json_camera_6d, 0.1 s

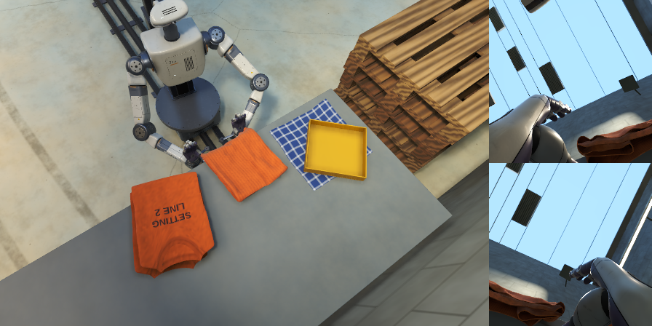R -212 -52 1416, 54 21 -81, -46 -73 -50, 94, tips 15 -8 124, 21 99 126, 5 102 125, -13 102 121, -28 101 104. L -19 -171 1473, 31 36 -88, 25 86 44, 95, tips 15 8 124, 21 -101 126, 4 -102 125, -13 -102 122, -28 -101 104. Base. Camera 2006, 2 -40 -91
{"right": {"position": [-0.212, -0.052, 1.416], "rotation": [0.701, -0.646, 0.303, -0.462, -0.735, -0.496], "gripper": 0.094, "thumb": [0.015, -0.008, 0.124], "index": [0.021, 0.099, 0.126], "middle": [0.005, 0.102, 0.125], "ring": [-0.013, 0.102, 0.121], "little": [-0.028, 0.101, 0.104]}, "left": {"position": [-0.019, -0.171, 1.473], "rotation": [-0.918, 0.356, -0.176, 0.251, 0.864, 0.436], "gripper": 0.095, "thumb": [0.015, 0.008, 0.124], "index": [0.021, -0.101, 0.126], "middle": [0.004, -0.102, 0.125], "ring": [-0.013, -0.102, 0.122], "little": [-0.028, -0.101, 0.104]}, "base": [0.000, 0.000, 0.000]}

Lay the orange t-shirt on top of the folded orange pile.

{"right": {"position": [-0.210, -0.052, 1.414], "rotation": [0.701, -0.645, 0.302, -0.461, -0.735, -0.498], "gripper": 0.094, "thumb": [0.015, -0.008, 0.124], "index": [0.021, 0.102, 0.125], "middle": [0.004, 0.102, 0.125], "ring": [-0.013, 0.102, 0.121], "little": [-0.028, 0.102, 0.104]}, "left": {"position": [-0.018, -0.170, 1.470], "rotation": [-0.918, 0.356, -0.177, 0.250, 0.864, 0.438], "gripper": 0.095, "thumb": [0.015, 0.008, 0.124], "index": [0.021, -0.101, 0.126], "middle": [0.004, -0.102, 0.125], "ring": [-0.013, -0.102, 0.122], "little": [-0.028, -0.101, 0.104]}, "base": [0.000, 0.000, 0.000]}
